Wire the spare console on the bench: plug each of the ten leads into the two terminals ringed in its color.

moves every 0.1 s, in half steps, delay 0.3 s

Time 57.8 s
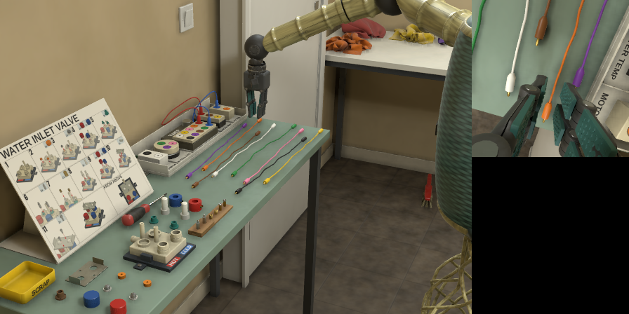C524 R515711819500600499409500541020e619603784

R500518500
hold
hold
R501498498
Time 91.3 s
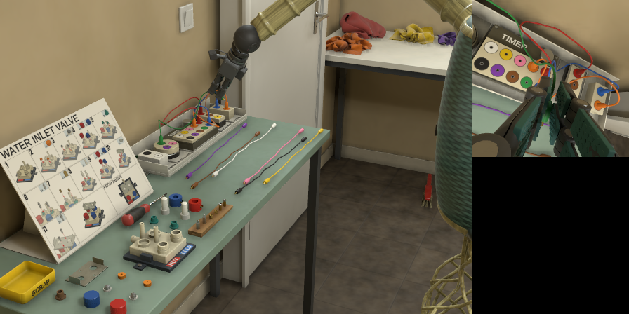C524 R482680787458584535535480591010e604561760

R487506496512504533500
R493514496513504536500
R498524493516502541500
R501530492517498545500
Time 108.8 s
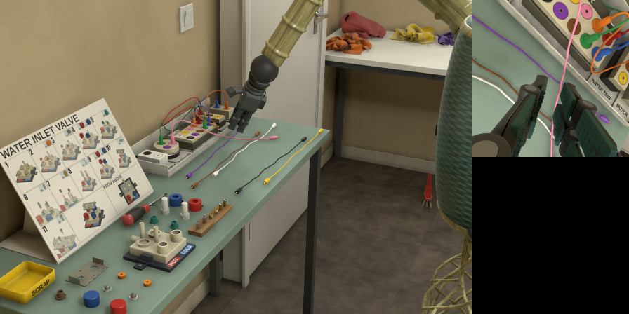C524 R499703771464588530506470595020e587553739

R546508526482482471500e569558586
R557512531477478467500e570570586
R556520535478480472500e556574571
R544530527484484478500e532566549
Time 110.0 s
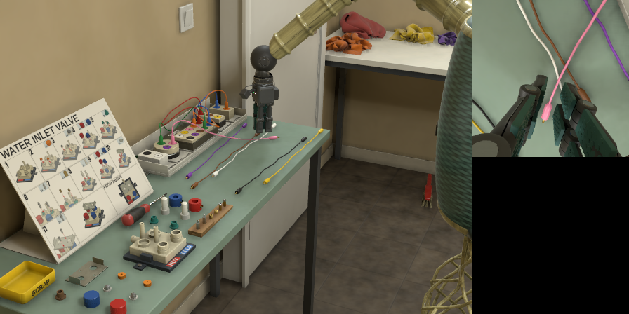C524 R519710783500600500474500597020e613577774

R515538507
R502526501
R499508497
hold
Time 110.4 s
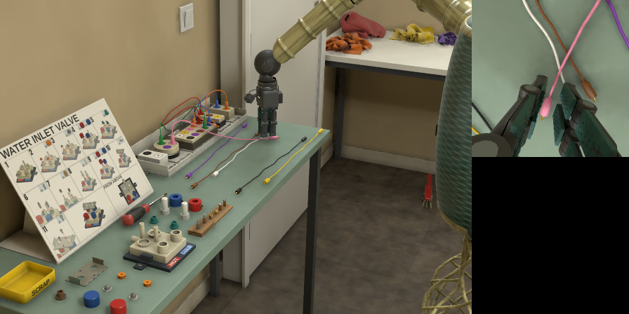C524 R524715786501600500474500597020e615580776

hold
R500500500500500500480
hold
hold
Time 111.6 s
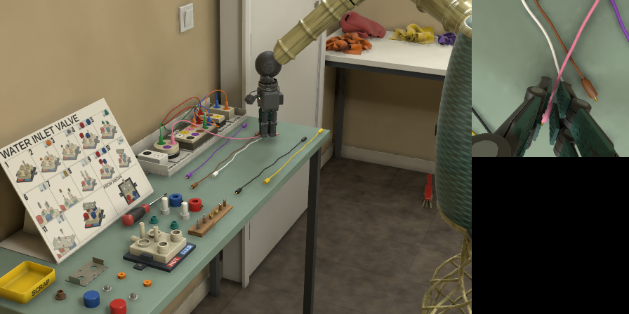C524 R524714787500600500476500597010e616579776

R392434500520544530500e430444424
R392432502520544530500e424446412
R391432500520544530500
R390434502522544530500
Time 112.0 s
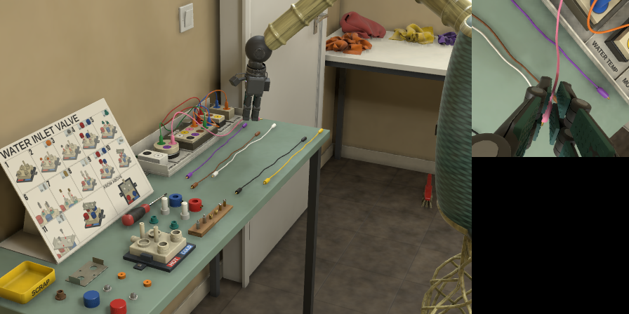C524 R507699787488599512499488599010e608568767

R397442500523540533500
R408452497524536535500e419480389
R428466495522528535500e434490407
R451484494518520529500e438494406
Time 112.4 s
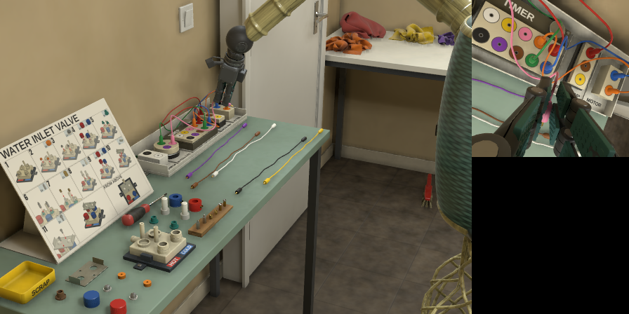C524 R484685787474591532535478591010e591559747

R465494497517514527500e433498385
R470496494517512527500e428508369
R480498491516508522500e435516377
R490504492513506519500e454518411
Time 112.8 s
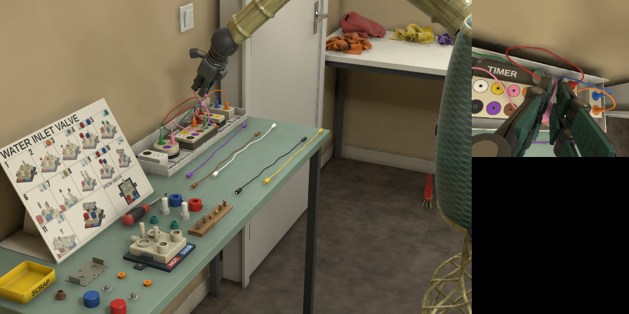C524 R469678787464579549557477579010e576556727

R493508496511504518500e473518455
R493510496511504518500e491514495
R493510496513504519500e503512524
R494514492515502524500e507518549
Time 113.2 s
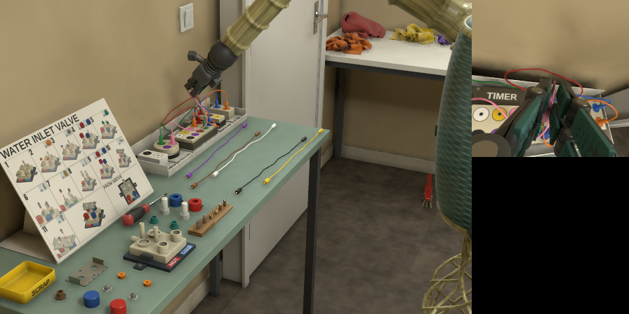C524 R463677785454565561567480571010e564558704

R497522489519500532500e506528557
R498528487524500537500
R499538485526498542500e492570563
R499546483529498545500e497596585
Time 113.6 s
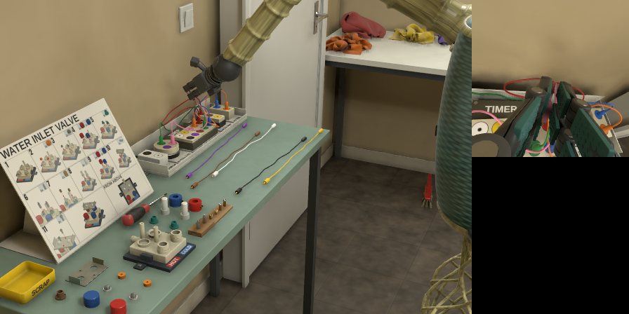C524 R462679785449554567571483568010e563561706

R499558489528496543500e499618592
R501566496522496537500e500626582
R500558500515496526500e506602563
R499542502508496513500e511574550
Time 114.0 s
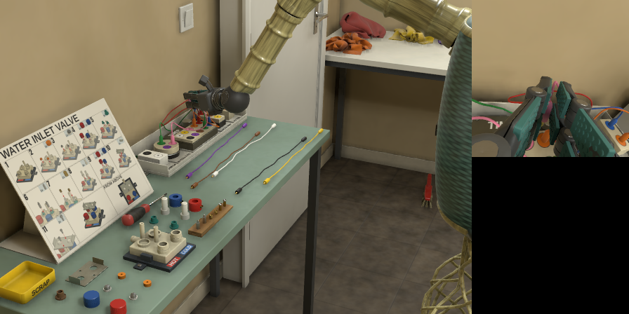C524 R461687781436522574575493566010e562575720

R501520503e509538530
hold
R502502501500500500500
R500500500
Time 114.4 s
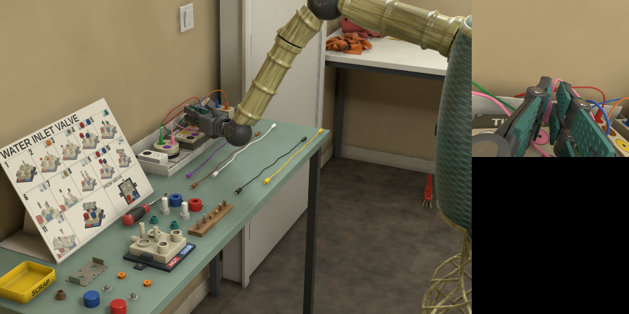C524 R461699780432501574574500568010e563596734

R500502500
R501506503e503512509
R502514501499500502500e509518518
R502516501e511522523
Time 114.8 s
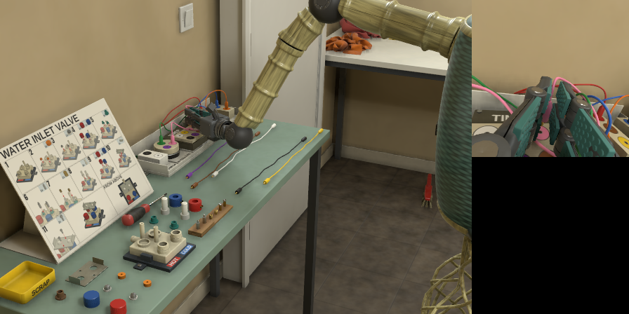C524 R461700781432500573573500568010e564598735

R500514500e510520520
R502516501
R500520500499498497500
R500530500497500495500
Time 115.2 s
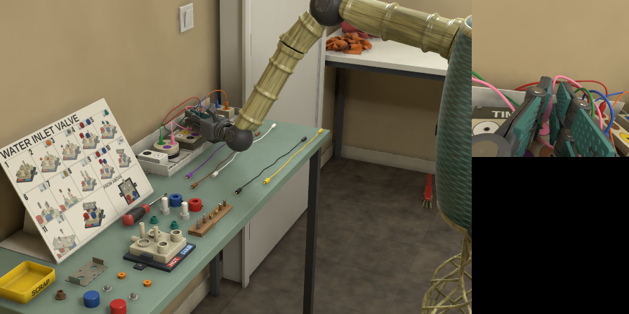C524 R461702781432500573573501568010e565601738

R500534500496500494500
R500534500
R500524500
R500514500497500497500
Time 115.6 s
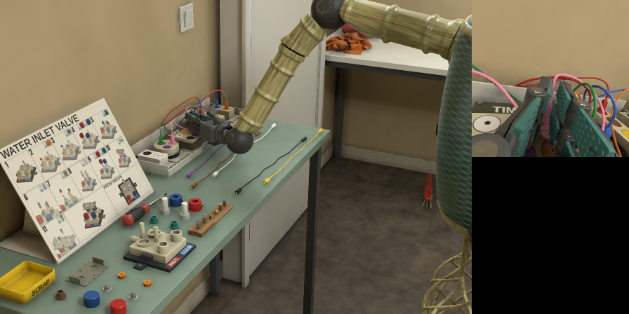C524 R461704781432499573573500568010e566604740

R500504500498500499500
R500502500
hold
R500502500500500500500
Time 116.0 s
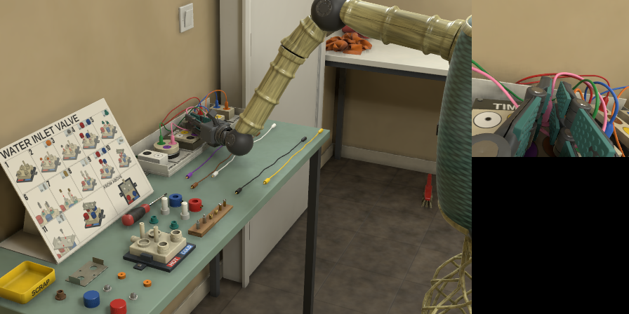C524 R461705781432499573573500568010e566605740

hold
hold
R500500500
hold
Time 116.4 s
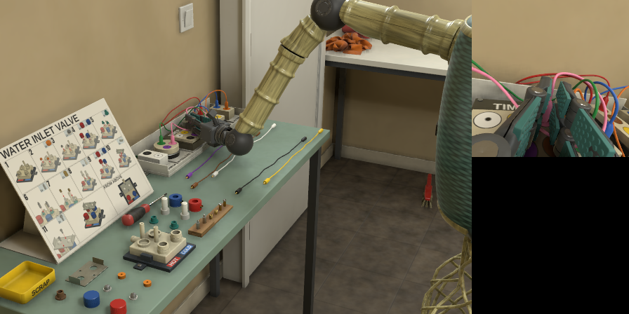C524 R461705781432500573573501568010e566605740

hold
hold
R500500500500500500510
hold
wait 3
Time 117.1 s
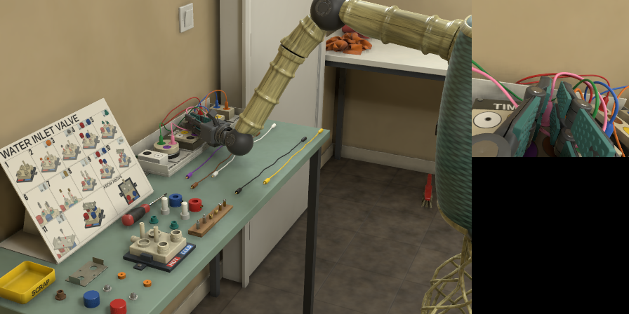C524 R461705781432500573573501568011e566604740

hold
R519484481499500496500
R538468468499498491500
R545466473496492473500
R544478489494488454500e532398504
R539488502493486445500e533394496
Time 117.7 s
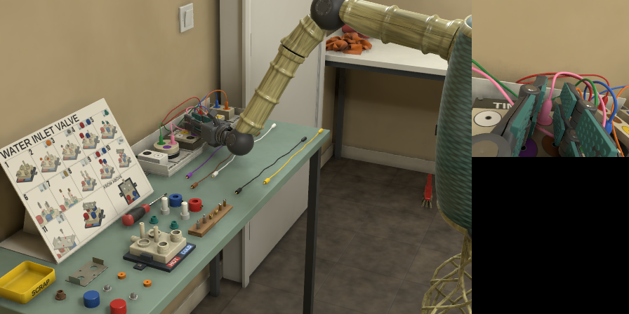C524 R463705780432501573573500568020e566602740

R535494507494486443500e527406488
R533494509494486443500e523412480
R533494509494486443500e516416465
R535496509493486445500e503424446
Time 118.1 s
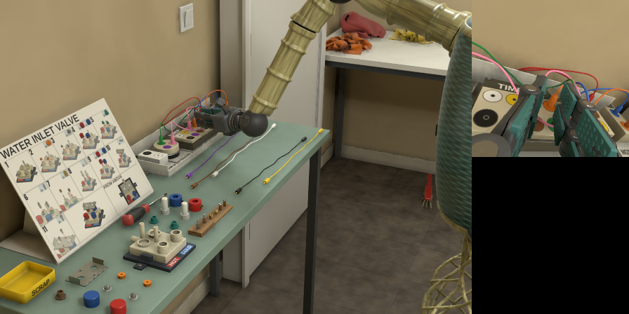C524 R471700776430518569567486573020e572583741

R535496509493484445500
R535498507493482445500
R535498509493478445500
R537498510494474448500
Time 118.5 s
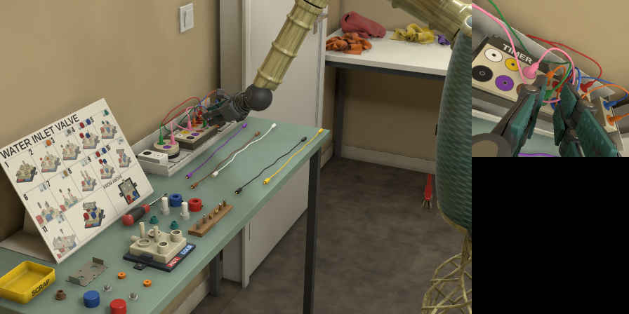C524 R479699779438553559545463581020e575566734

R537500510495470452500
R537502510494466454500
R538504513494464456500
R537508510492460460500
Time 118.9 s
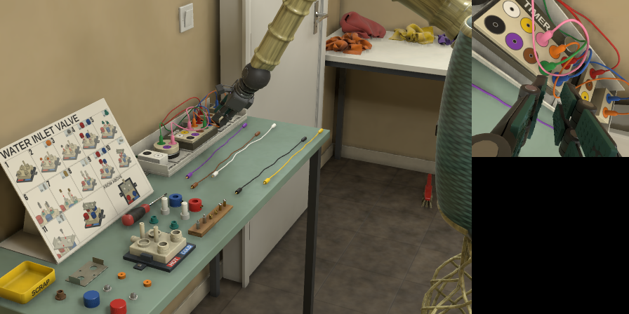C524 R487699781455576547514455588020e569557715

R537512510490456465500e508504532
R538514513489452469500e520502555
R536514512488452473500e524504561
R535516509488450473500e523508558
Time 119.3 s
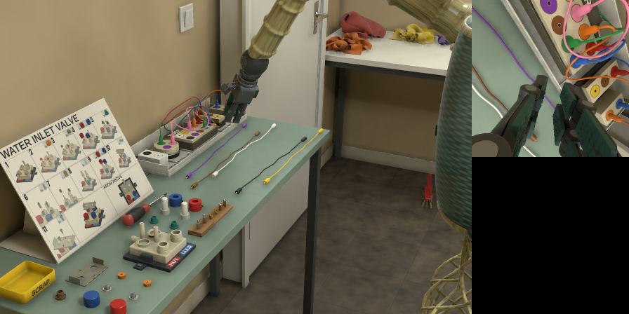C524 R495700783470590532476460589020e564558705

R533514509489450475500
R535516509487450475500
R537518510487452475500
R533524509488460479500
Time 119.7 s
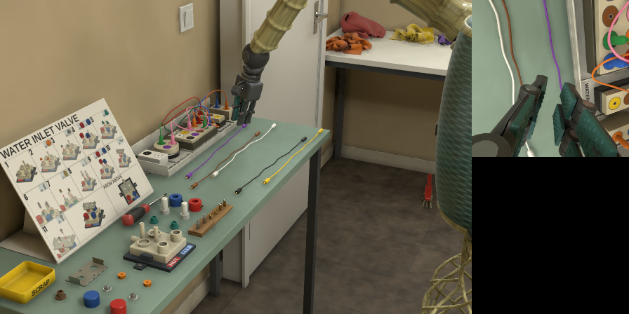C524 R503703785482597516438476575020e569559717

R529528508489470484500
R517520506492484491500
hold
hold
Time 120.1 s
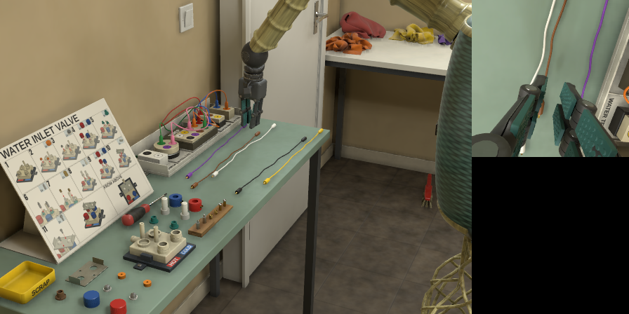C524 R510707787496600503414495550020e572563727

hold
hold
R506522515500498500500
R508542528502496501500
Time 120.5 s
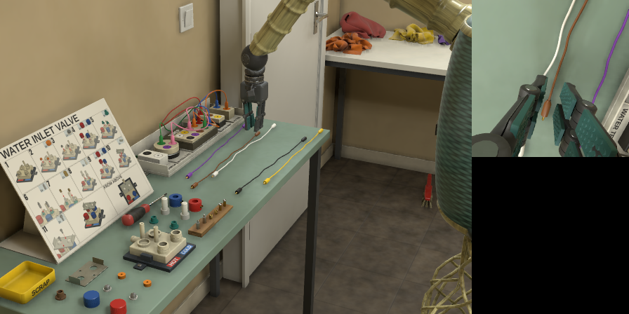C524 R512710788500600499410500544020e572566730

R507548523502496501500
R501536509
R501518498
hold
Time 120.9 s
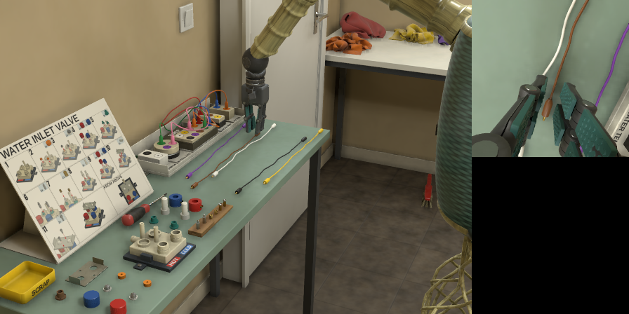C524 R513714791500600500410500543020e572570732

hold
hold
R501502498500500500480
hold
